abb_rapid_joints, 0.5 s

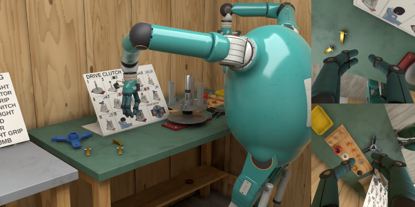R joints 110 91 -88 112 111 -89 -101, 397 -331 305, 0 1 -100, -80 60 0, 37, tips 0 -27 145, 12 26 147, -12 27 147. L joints 96 77 -102 102 -79 66 -37, 445 329 121, -3 -1 -100, 22 -98 1, 24, tips 0 21 145, 12 -20 146, -12 -20 146. Torso joints 481. Base. Camera -708 1471 604, 64 -72 -26, -75 -66 -1
T_ROB_R: MoveAbsJ [109.8,91.3,-88.0,111.8,110.9,-89.4,-101.0], vmax, fine, tool0;
T_ROB_R: g_MoveTo 36.8;
T_ROB_R: Set_thumb [0.0,-27.4,145.4];
T_ROB_R: Set_index [11.5,26.4,146.7];
T_ROB_R: Set_middle [-11.5,26.5,146.6];
T_ROB_L: MoveAbsJ [95.6,77.5,-101.8,102.1,-79.3,65.8,-37.4], vmax, fine, tool0;
T_ROB_L: g_MoveTo 23.6;
T_ROB_L: Set_thumb [0.0,21.2,145.4];
T_ROB_L: Set_index [11.5,-19.6,146.2];
T_ROB_L: Set_middle [-11.5,-19.6,146.2];
Set_torso [481.5];
Set_base [0.0,0.0,0.0];

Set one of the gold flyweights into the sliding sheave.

T_ROB_R: MoveAbsJ [110.1,91.8,-87.7,109.2,111.1,-91.7,-103.8], vmax, fine, tool0;
T_ROB_R: g_MoveTo 36.9;
T_ROB_R: Set_thumb [0.0,-27.5,145.4];
T_ROB_R: Set_middle [-11.5,26.6,146.5];
T_ROB_L: MoveAbsJ [85.9,88.8,-106.7,107.4,-98.7,41.7,-52.3], vmax, fine, tool0;
T_ROB_L: g_MoveTo 24.4;
T_ROB_L: Set_thumb [0.0,22.1,145.6];
T_ROB_L: Set_index [11.5,-20.2,146.4];
T_ROB_L: Set_middle [-11.5,-20.1,146.3];
Set_base [-0.1,0.1,0.0];
